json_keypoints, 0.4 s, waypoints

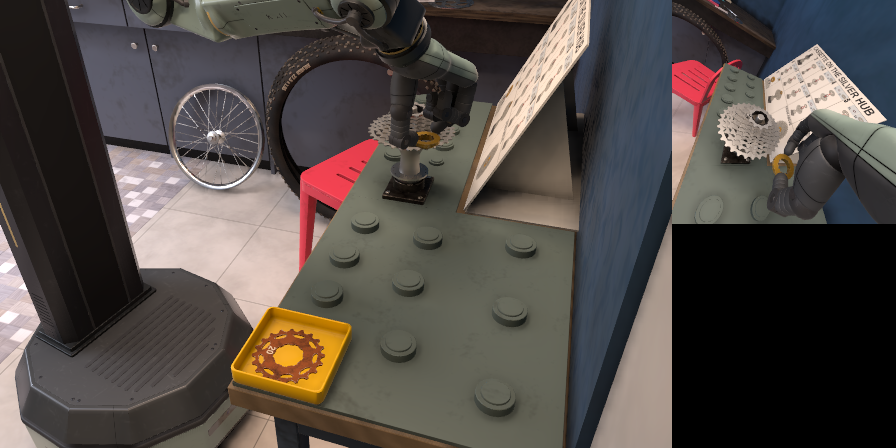R 736 48 138, 1 0 -100, 32 95 0, 19, tips 22 29 130, 23 81 131, 8 54 76, -13 52 67. Camera 1033 -659 530, -44 69 -57, 85 52 -3
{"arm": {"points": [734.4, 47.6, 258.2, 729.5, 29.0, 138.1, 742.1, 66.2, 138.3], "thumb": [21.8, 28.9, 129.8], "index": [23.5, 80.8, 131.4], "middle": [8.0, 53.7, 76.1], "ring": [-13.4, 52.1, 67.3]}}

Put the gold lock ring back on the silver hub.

{"arm": {"points": [709.4, 83.3, 291.5, 709.2, 71.4, 171.5, 709.7, 95.4, 171.5], "thumb": [23.1, 44.3, 123.3], "index": [25.9, 64.8, 124.4], "middle": [8.0, 53.7, 76.0], "ring": [-13.3, 52.2, 67.3]}}
